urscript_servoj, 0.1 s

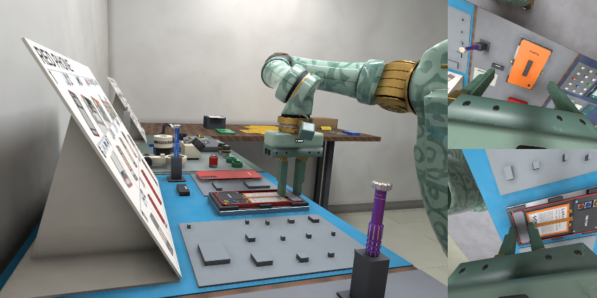R joints 128 63 -115 136 -118 94 -39, 418 -252 29, 0 1 -100, 99 -15 0, 25. L joints 138 44 -95 97 159 -128 101, 535 224 234, 0 0 -100, 0 100 0, 110. Torso joints 142. Base. Camera 807 268 221, -40 -90 -18, -91 40 5
servoj([2.2305, 1.1078, -1.9989, 2.3671, -2.0546, 1.6377, -0.6880]) # right
rq_move(197) # right
servoj([2.4169, 0.7659, -1.6614, 1.6966, 2.7734, -2.2369, 1.7585]) # left
rq_move(0) # left
set_torso([0.142])
set_base([0.000, 0.000, 0.0000])

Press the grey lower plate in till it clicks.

servoj([2.2393, 1.1120, -1.9945, 2.3712, -2.0484, 1.6471, -0.6931]) # right
rq_move(174) # right
set_base([0.000, 0.000, -0.0001])
